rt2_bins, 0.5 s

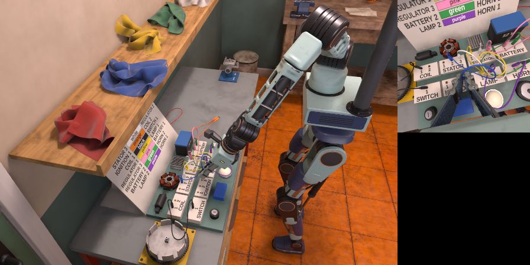R 437 401 881, 50 -1 -87, 0 -100 1, 8. Base. Camera 244 1104 1721, 21 -72 -66, -97 -25 -3

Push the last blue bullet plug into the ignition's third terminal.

0 132 128 124 128 128 128 255 128 128 128
